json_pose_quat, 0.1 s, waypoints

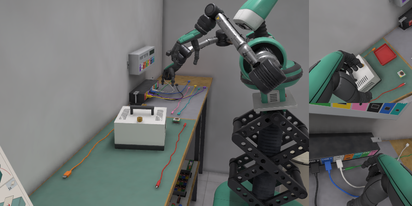R 560 -182 74, 6 26 -96, 75 -65 -13, 59, tips 15 -3 124, 15 98 125, 6 44 74, -10 41 66, -21 39 59. L 373 332 308, 0 0 -100, -100 0 0, 61, tips 15 -9 125, 21 -85 126, 4 -85 125, -12 -86 122, -27 -87 110. Base. Camera 169 1622 538, 24 -92 -30, -97 -26 1
{"right": {"position": [0.560, -0.182, 0.074], "rotation": [0.106, -0.905, -0.403, -0.080], "gripper": 0.059, "thumb": [0.015, -0.003, 0.124], "index": [0.015, 0.098, 0.125], "middle": [0.006, 0.044, 0.074], "ring": [-0.010, 0.041, 0.066], "little": [-0.021, 0.039, 0.059]}, "left": {"position": [0.373, 0.332, 0.308], "rotation": [0.000, 0.707, -0.708, 0.000], "gripper": 0.061, "thumb": [0.015, -0.009, 0.125], "index": [0.021, -0.085, 0.126], "middle": [0.004, -0.085, 0.125], "ring": [-0.012, -0.086, 0.122], "little": [-0.027, -0.087, 0.110]}, "base": [0.000, 0.000, 0.000]}

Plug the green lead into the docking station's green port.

{"right": {"position": [0.559, -0.198, 0.072], "rotation": [0.109, -0.888, -0.442, -0.062], "gripper": 0.058, "ring": [-0.010, 0.041, 0.065], "little": [-0.022, 0.039, 0.060]}, "left": {"index": [0.021, -0.084, 0.126], "middle": [0.004, -0.084, 0.125]}}
